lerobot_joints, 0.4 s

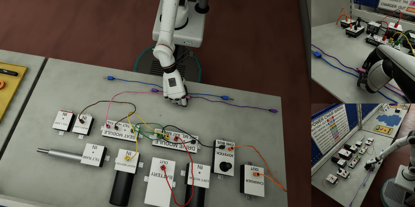R joints 1 16 137 100 33 -112, 531 142 852, -6 42 -91, 99 17 1, 1, tips 25 50 155, 25 83 158, 9 61 105, -14 57 94, -30 56 84. Torso joints 505. Base. Camera 968 47 1790, -37 -6 -93, -18 98 1
{"j1.pos": 1.3, "j2.pos": 15.9, "j3.pos": 136.7, "j4.pos": 99.6, "j5.pos": 32.6, "j6.pos": -112.1, "grip.pos": 1, "thumb_x.pos": 24.9, "thumb_y.pos": 49.8, "thumb_z.pos": 154.9, "index_x.pos": 25.3, "index_y.pos": 83.1, "index_z.pos": 157.6, "middle_x.pos": 9.2, "middle_y.pos": 61.3, "middle_z.pos": 105.3, "ring_x.pos": -14.2, "ring_y.pos": 57.3, "ring_z.pos": 93.7, "little_x.pos": -30.4, "little_y.pos": 55.8, "little_z.pos": 84.4, "t1.pos": 505.0, "forward.pos": 0.0, "left.pos": 0.0, "turn_left.pos": 0.0}

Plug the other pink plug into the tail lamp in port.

{"j1.pos": 1.2, "j2.pos": 16.1, "j3.pos": 136.7, "j4.pos": 99.9, "j5.pos": 32.7, "j6.pos": -112.5, "grip.pos": 0, "thumb_x.pos": 26.0, "thumb_y.pos": 67.2, "thumb_z.pos": 146.4, "index_x.pos": 28.5, "index_y.pos": 65.7, "index_z.pos": 148.1, "middle_x.pos": 9.3, "middle_y.pos": 60.9, "middle_z.pos": 96.8, "ring_x.pos": -14.1, "ring_y.pos": 57.3, "ring_z.pos": 86.9, "little_x.pos": -29.0, "little_y.pos": 56.9, "little_z.pos": 77.8, "t1.pos": 504.8, "forward.pos": -0.1, "left.pos": 0.0, "turn_left.pos": 0.0}
